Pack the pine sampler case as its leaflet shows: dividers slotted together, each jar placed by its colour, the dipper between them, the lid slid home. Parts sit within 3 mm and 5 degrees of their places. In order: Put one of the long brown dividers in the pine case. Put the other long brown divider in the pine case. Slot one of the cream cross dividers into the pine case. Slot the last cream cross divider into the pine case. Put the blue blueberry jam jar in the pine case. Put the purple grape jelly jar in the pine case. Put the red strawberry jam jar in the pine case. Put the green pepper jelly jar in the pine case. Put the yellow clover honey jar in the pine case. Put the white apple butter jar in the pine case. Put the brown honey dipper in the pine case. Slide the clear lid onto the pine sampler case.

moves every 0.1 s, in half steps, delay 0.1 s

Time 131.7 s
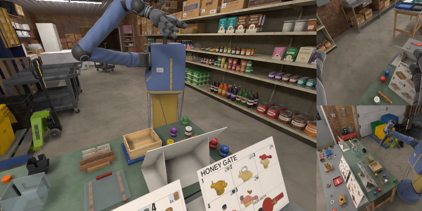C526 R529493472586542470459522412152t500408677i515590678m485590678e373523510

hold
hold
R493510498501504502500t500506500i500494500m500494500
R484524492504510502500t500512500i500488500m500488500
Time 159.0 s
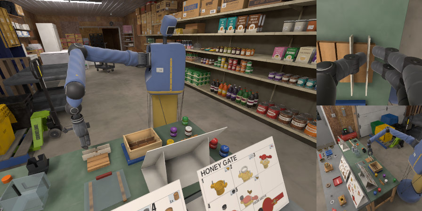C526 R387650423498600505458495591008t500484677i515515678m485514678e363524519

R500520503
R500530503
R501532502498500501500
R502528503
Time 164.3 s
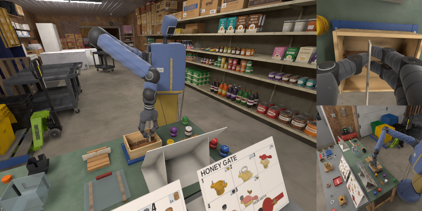C526 R482638432493600496409492459000t500490675i515509678m485509677e411502495

R507508502
R510520503499500498500
R508530501
R504532502
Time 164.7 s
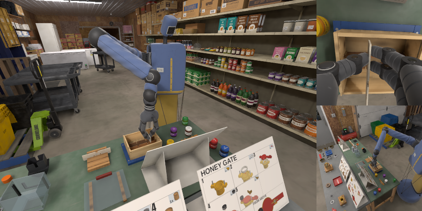C526 R483640432494600496409493459000t500490675i515509678m485509677e412503494

R501532502
R501528502
R502518503
hold
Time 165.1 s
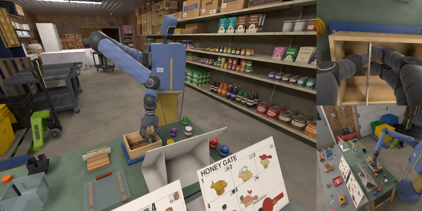C526 R484648432494600496409493459000t500490675i515509678m485509677e412508492

R501496502
Ri500482491
hold
hold
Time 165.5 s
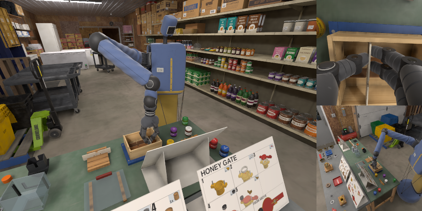C526 R484648432494600496409493459000t500490675i515509677m485509677e412508492

R501504502
R501514502e498528491
R501520502e487544490
R501524502502500496500e477550493
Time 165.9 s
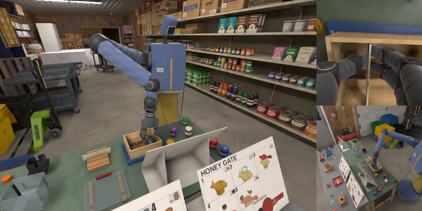C526 R484651432494600496409493459000t500490675i515509677m485509677e411510491

R498530501505500491500
R498532501506500488500
R501528502500500490500
R502520503498500494500
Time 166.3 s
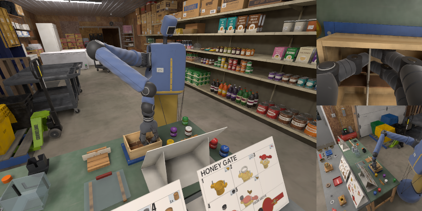C526 R483658431501600499409500459000t500490675i515509677m485509677e406519491

R502508503
hold
hold
R501500502503500498500t500511495i500491496m500491497
R501500502506500495500t500500501i500499500m500499500
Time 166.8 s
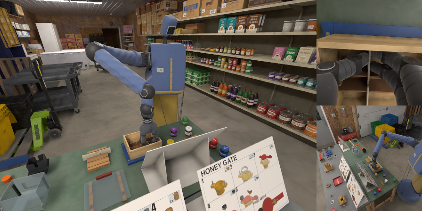C526 R483660432502600498409501459000t500490675i515509677m485510677e404522491

R500500503505500493500t500498500i500502500m500501500
R500498503502500493500t500497500i500503500m500503500
R501492502
R501482502
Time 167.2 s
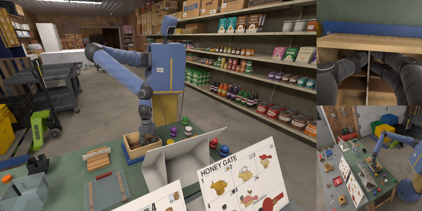C526 R483660432506600502409506459002t500487676i515511678m485511678e402523492

R504464502i500502500
R502446503500504500500t500499500m500501500
R501426502501518502500i500502500
R497418500501530502500t500498500m500501500
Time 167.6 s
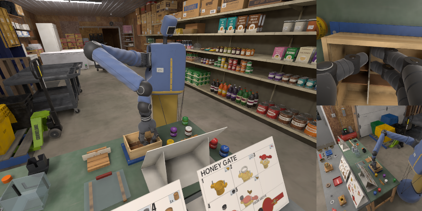C526 R483653432507600502409507460004t500486676i515513678m485513678e401519493

R480430498502534503500
R458454495502536503500
R433480490502538503500e467498519
R416496485502538503500
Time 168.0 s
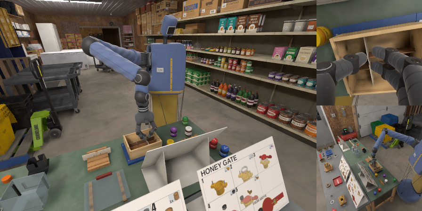C526 R478639431506600501402506483007t500484676i515514678m485514678e396514497

R409502485502536503500
R410504487501536504500
R410502487501536504500m500501500
R409502485501536504500
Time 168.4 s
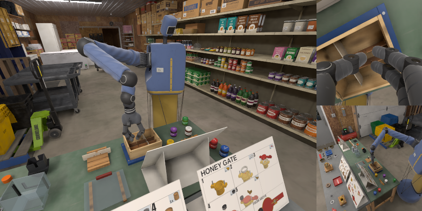C526 R459640427504600501401504511007t500484676i515514678m485514678e387515502

R411502484501536504500e471510518
R411502484501538504500
R409502485501538504500
R409502485501536504500
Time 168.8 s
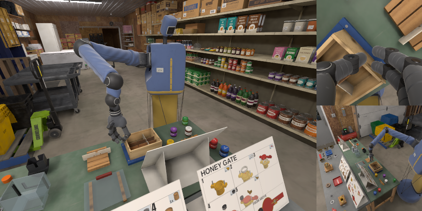C526 R439641423503600502408502539008t500484676i515514678m485515678e379518507

R409502485501536504500
R410502487501536504500
R412504486501536504500
R411502484501536504500e488518504
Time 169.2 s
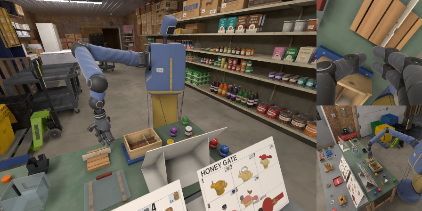C526 R418642419501600503422499562008t500484676i515514678m485515678e372521511

R409502485501536504500e491512505
R412504486501536504500
R430514489501534504500
R451524493501532504500
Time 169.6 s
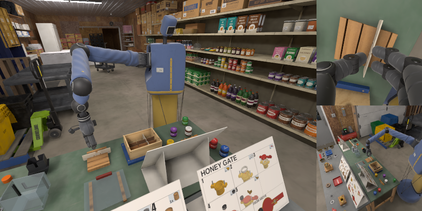C526 R399643415500600504441497581008t500484676i515514678m485515678e369524512

R475526497501522504500
R492524499500514503500
R501512502
R502502503498502501500
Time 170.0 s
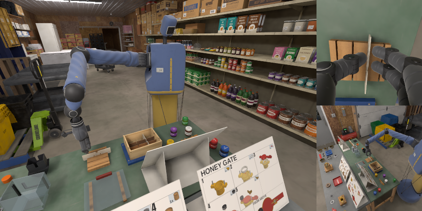C526 R391649414499600505457495590008t500484676i515514678m485515678e369529511

hold
hold
R500506503
R495514504500502503500
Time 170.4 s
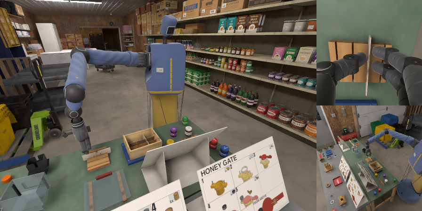C526 R391650414499600504458495591008t500484676i515514678m485515678e369529512

hold
R501500502
hold
R502496503
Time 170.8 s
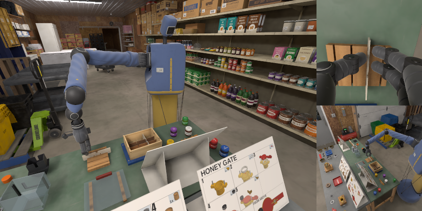C526 R390652414498600504459495591008t500484676i515514678m485515678e369530511

R502498503
R502510503
R502524503499500498500
R502530503
R501526502
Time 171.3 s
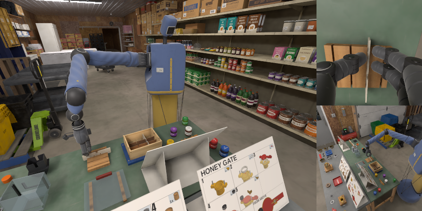C526 R391655414498600504459495591008t500484676i515514678m485515678e368532511

R501514502
hold
R502496503
hold
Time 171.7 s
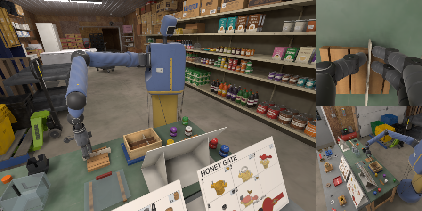C526 R390660414498600504459496591008t500484676i515514678m485515678e368534511

Rt500503500i500497500m500497500
Ri500496500m500496500
Rt500504500
Rt500504500i500496500m500496500
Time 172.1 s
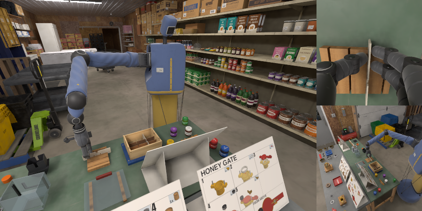C526 R391660414498600504459496591004t500486676i515512678m485513678e368534511

Ri500496500m500496500
Rt500499500i500499500m500501500
Rt500508496i500494497m500494497
Rt500517492i500488494m500488494
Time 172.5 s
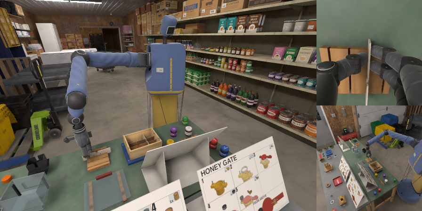C526 R391659414498600504459496591000t500487677i515510678m485511678e368534511

Rt500523488i500483492m500483492
Rt500521489
Ri500483492m500483492
hold
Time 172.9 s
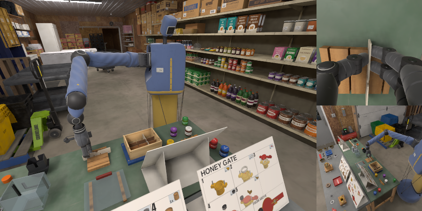C526 R391660414498600504459496591000t500490675i515509677m485510677e368534511

R501492502
R501480502
R502468503500498500500
R502456503500492500500
R502448503500482500500
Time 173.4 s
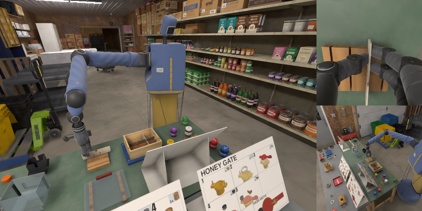C526 R390656414498600504458496591000t500490675i515509677m485510677e368533511

R505436503501474502500e513464497
R510430503501468502500e516456498
R520432502501464502500
R528442506501464502500
